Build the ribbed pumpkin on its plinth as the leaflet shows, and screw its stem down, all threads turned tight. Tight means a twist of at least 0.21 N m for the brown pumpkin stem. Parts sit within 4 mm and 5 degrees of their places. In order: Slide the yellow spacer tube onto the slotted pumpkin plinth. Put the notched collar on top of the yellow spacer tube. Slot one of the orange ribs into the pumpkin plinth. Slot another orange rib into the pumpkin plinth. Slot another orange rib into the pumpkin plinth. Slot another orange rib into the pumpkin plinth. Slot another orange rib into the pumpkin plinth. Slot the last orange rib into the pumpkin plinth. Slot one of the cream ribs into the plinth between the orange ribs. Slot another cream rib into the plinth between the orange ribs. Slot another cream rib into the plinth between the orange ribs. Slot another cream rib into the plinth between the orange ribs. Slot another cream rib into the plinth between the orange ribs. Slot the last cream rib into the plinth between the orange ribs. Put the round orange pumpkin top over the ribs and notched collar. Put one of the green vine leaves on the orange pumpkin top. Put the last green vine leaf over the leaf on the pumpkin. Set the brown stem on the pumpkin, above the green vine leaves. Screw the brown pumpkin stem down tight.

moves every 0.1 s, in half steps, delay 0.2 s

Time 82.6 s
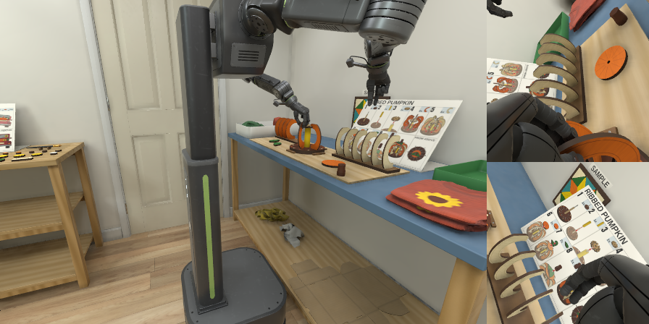C517 R617507457500600500562500578044t513511604i520568605m505568606r491534555l482533550e573462370 L573535524519597516424504565000t513468604i520455605m505456605r492465547l482465543e506467589

hold
hold
hold
L501500504497500502500
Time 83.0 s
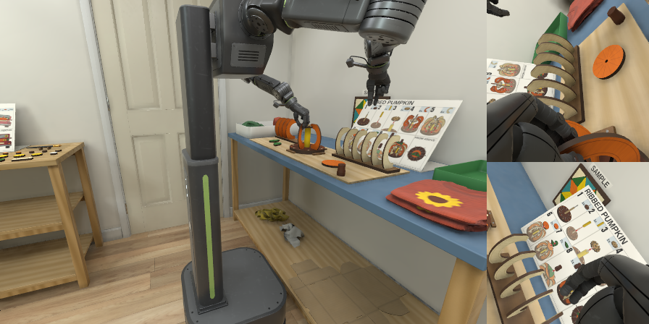C517 R617507457500600500562500578044t513511604i520568605m505568606r491534555l482533550e573462370 L573537524519597516425504566000t513468604i520455605m505456605r492465547l482465543e506467589

L503502508494500505500
L506504511492500506500
L507504509492500506500t503473487i497514494m499513493r500499500
L504504505t501490497i499505498m500505498
L500504503t500501500i500499500m501500500r500501500
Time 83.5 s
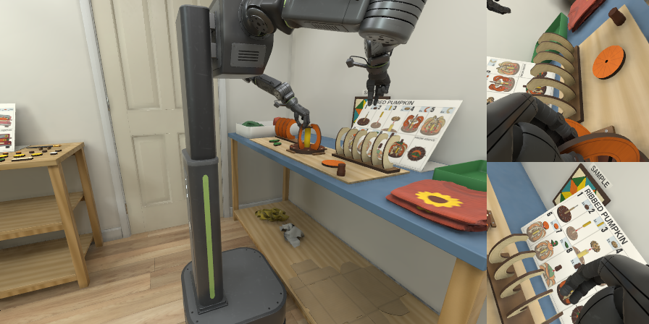C517 R617507457500600500562500578044t513511604i520568605m505568606r491534555l482533550e573462370 L574537525517598513425504565000t513468604i520455605m505456605r492465547l482465543e506466589

Lt500501500m501499500r500501500
L497502500t500501499i500498499m500498499
Lt500502499i500498499m500498499
Lt500505500i500494500m500493500r500500501l500500501
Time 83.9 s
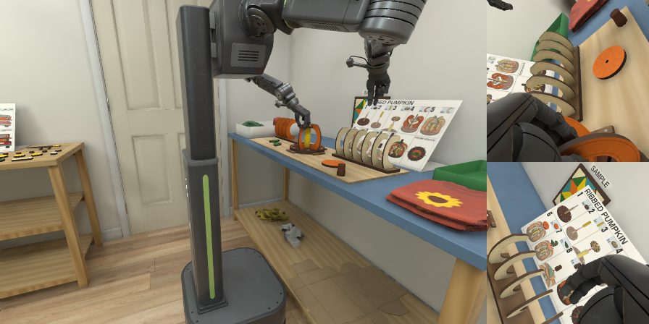C517 R617507457500600500562500578044t513511604i520568605m505568606r491534555l482533550e573462370 L574538526515598511424504565003t513470604i520454605m506454605r492465548l482465543e507466589

Lt500507501i500493501m500492501r500502502l501502502
L497496500t500504501r500501505l500502504
L496484498l500501503
L493466498r500500503l500500502
